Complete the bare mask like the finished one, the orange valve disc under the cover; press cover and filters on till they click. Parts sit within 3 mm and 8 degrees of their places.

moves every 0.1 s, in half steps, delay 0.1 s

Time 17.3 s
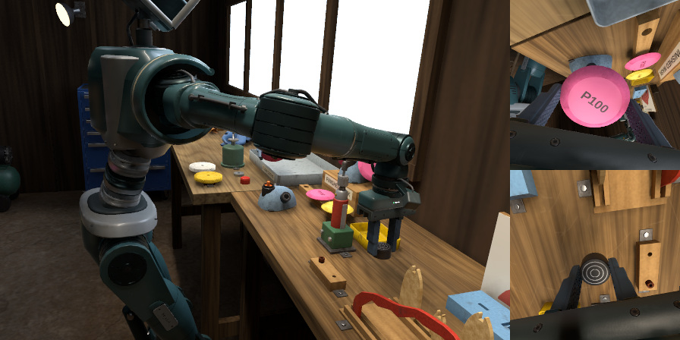C517 R568594439503600499409502459037e512524392 L520584576509562422593467485089e441544625

R428442562500468500500
R429446569500466500500
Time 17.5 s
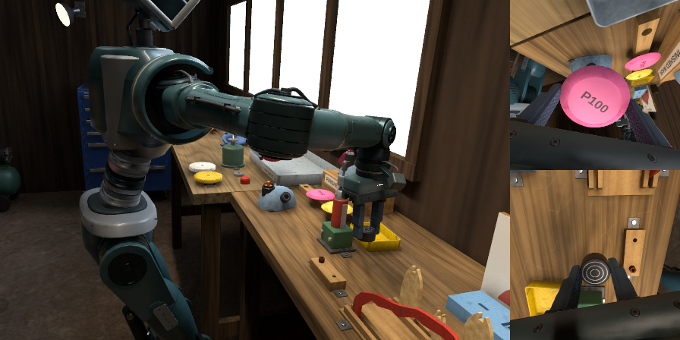C517 R558586446504600499416502446037e509523390 L520584576509562422593467485089e441544625

R430450571498464500500
R433454576499464498500e522478520
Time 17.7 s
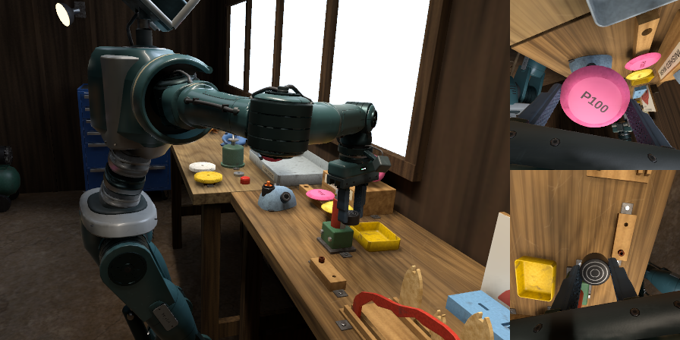C517 R553582452504600499421503439037e509523390 L520584576509562422593467485089e441544625

R435466578499464498500
R436478581499462498500
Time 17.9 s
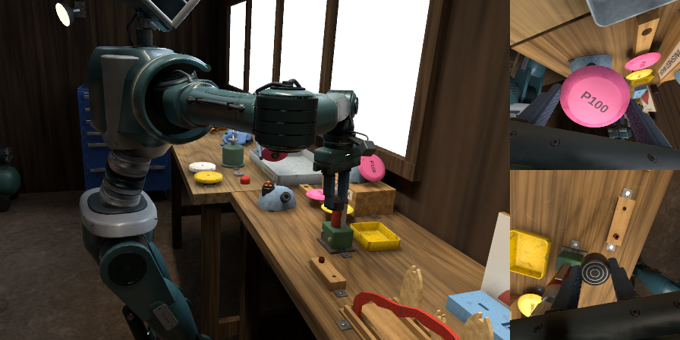C517 R546577460506600498430503429037e512521392 L520584576509562422593467485089e441544625

R440496584498462500500
R443504587500462500500
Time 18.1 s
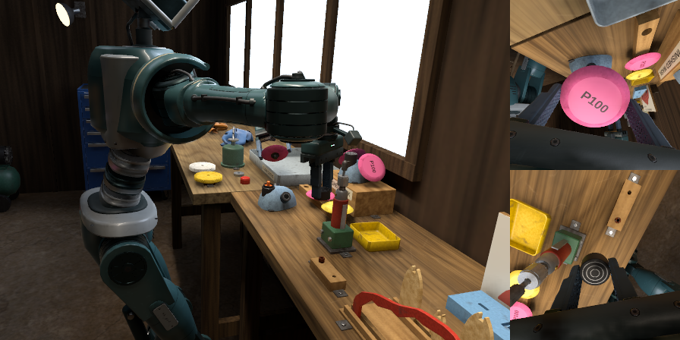C517 R538576470507600498443503418037e519518398 L520584576509562422593467485089e441544625

R447510588500462498500e556476572
R450512591500462498500e557474583
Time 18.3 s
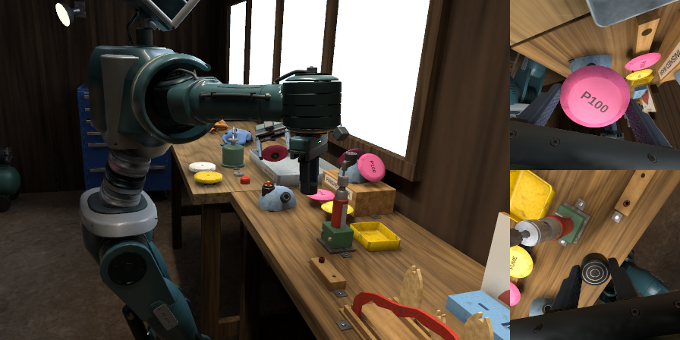C517 R534576477508600499452503413037e522517402 L520584576509562422593467485089e441544625

R454512592499462498500
R457512594499462498500
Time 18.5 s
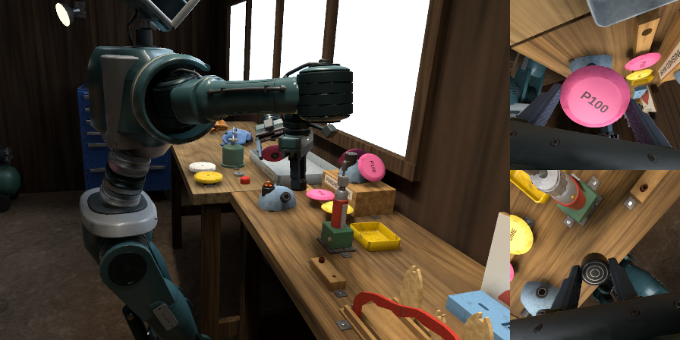C517 R529578486509600499464502407037e528514410 L520584576509562422593467485089e441544625

R460512599500462498500
R464512600500464498500e535492620
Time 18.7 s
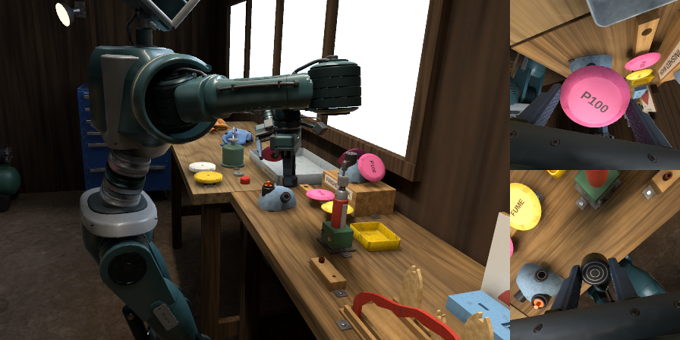C517 R524579499510599500481502402037e536512427 L520584576509562422593467485089e441544625

R469512599499464498500e526492618
R470512602499462496500e518498618
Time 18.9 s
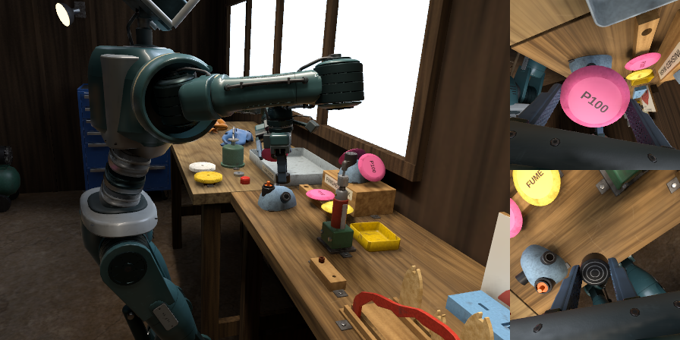C517 R520581509511599500493501400037e539511440 L520584576509562422593467485089e441544625

R473514605501462496500e508504614
R477516608500462498500e498504613
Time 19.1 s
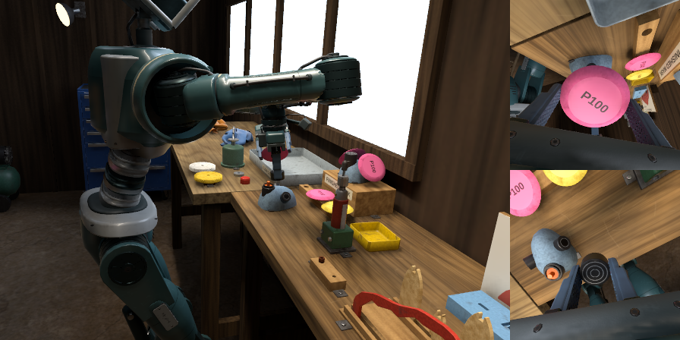C517 R518582520512599502507501400037e540511452 L520584576509562422593467485089e441544625

R480520602499464498500e492510603
R484524589499470498500
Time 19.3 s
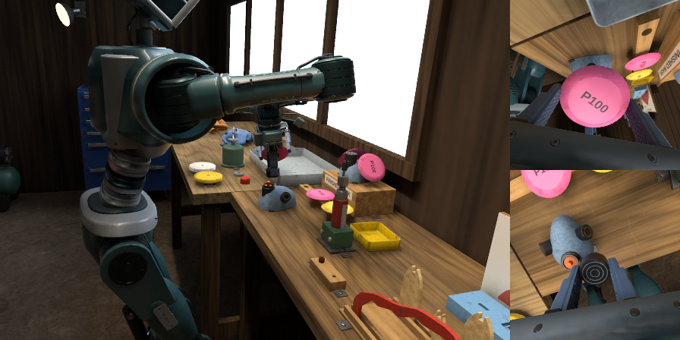C517 R516583528512599502517500402037e540511458 L520584576509562422593467485089e441544625

R490530555500480498500
R497532520
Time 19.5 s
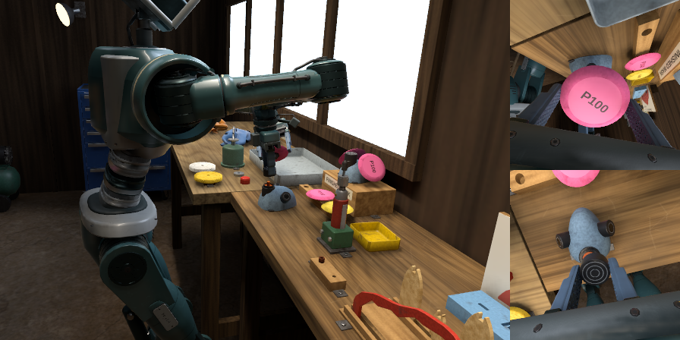C517 R514587538513599503528499404037e538514471 L520584576509562422593467485089e441544625

R501522502
R502508499
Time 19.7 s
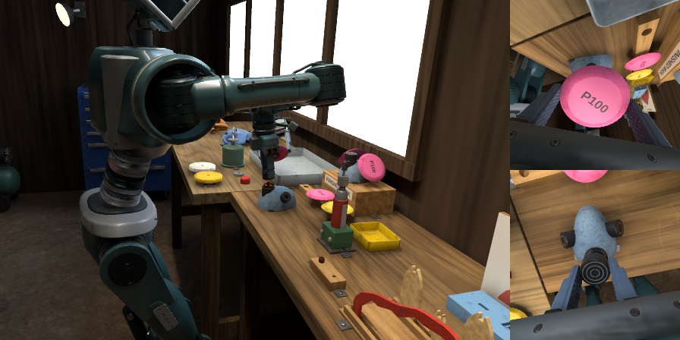C517 R514589538513599504529500404037e538515471 L520584576509562422593467485089e441544625

hold
hold
R497510497
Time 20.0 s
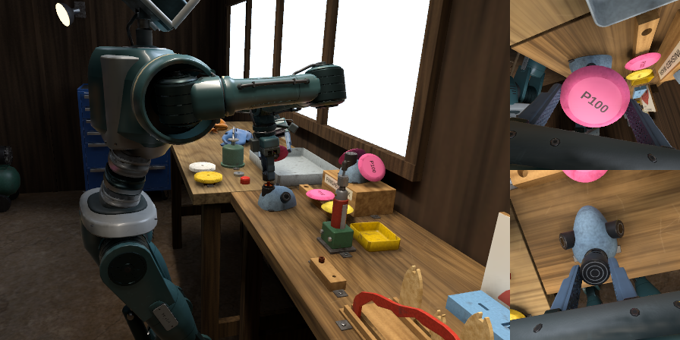C517 R514590538513599504529500404037e538516471 L520584576509562422593467485089e441544625

R495522497
R496524499
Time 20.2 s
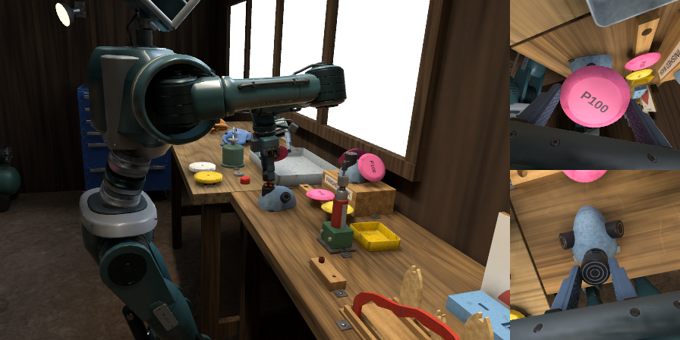C517 R514590538513599504529500404037e539516471 L520584576509562422593467485089e441544625

R500516500
R504508501
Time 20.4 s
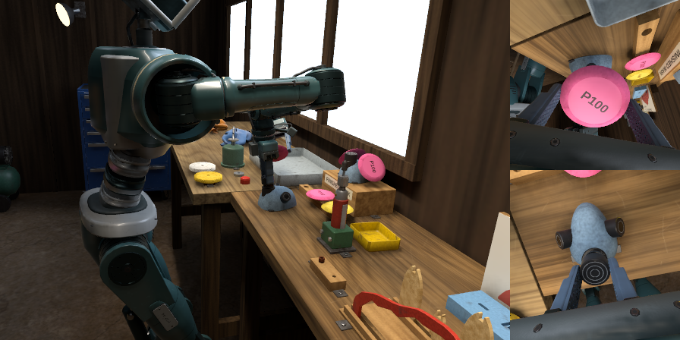C517 R514593538513599504529500404037e539518471 L520584576509562422593467485089e441544625

R506504501
R508500502
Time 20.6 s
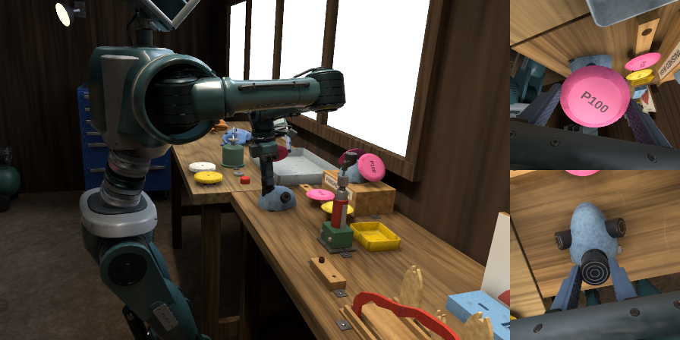C517 R514594538513599504529500404037e539518472 L520584576509562422593467485089e441544625

R506500501
R504502501499500504500
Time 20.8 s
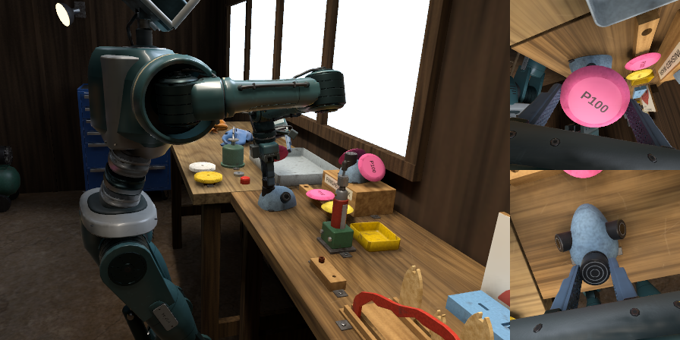C517 R515594538513599504529500404037e539519471 L520584576509562422593467485089e441544625

R504506501498500510500
R502506500496500517500
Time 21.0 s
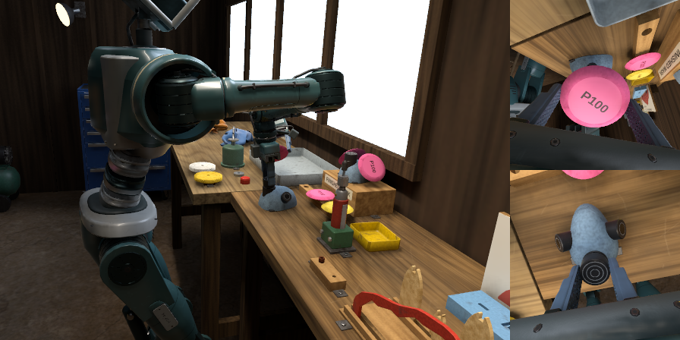C517 R515594538511599503529500404037e539519471 L520584576510562422593467485089e441544625

R502506500495500519500
R500502500497500514500
